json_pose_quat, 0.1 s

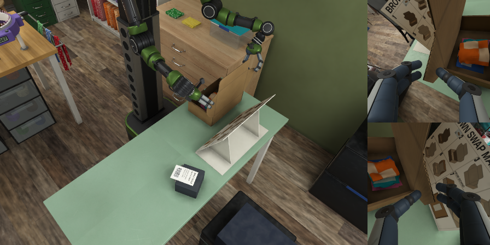R 621 -138 228, 46 57 -68, 89 -29 36, 28, tips 0 -23 145, 12 22 147, -12 22 147. L 608 254 229, 50 -55 -68, -87 -34 -36, 26, tips 0 22 145, 12 -21 147, -12 -21 146. Base. Camera 1198 -904 1204, -45 46 -77, 70 72 2
{"right": {"position": [0.621, -0.138, 0.228], "rotation": [0.074, -0.701, -0.590, -0.393], "gripper": 0.028, "thumb": [0.000, -0.023, 0.145], "index": [0.012, 0.022, 0.147], "middle": [-0.012, 0.022, 0.147]}, "left": {"position": [0.608, 0.254, 0.229], "rotation": [0.065, 0.717, -0.569, 0.397], "gripper": 0.026, "thumb": [0.000, 0.022, 0.145], "index": [0.012, -0.021, 0.147], "middle": [-0.012, -0.021, 0.146]}, "base": [0.000, 0.000, 0.000]}

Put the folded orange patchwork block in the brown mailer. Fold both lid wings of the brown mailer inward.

{"right": {"position": [0.621, -0.131, 0.221], "rotation": [0.090, -0.700, -0.598, -0.379], "gripper": 0.025, "thumb": [0.000, -0.022, 0.145], "index": [0.012, 0.020, 0.146], "middle": [-0.012, 0.021, 0.147]}, "left": {"position": [0.608, 0.248, 0.221], "rotation": [0.081, 0.717, -0.577, 0.383], "gripper": 0.022, "thumb": [0.000, 0.021, 0.145], "index": [0.012, -0.020, 0.147], "middle": [-0.012, -0.021, 0.147]}}
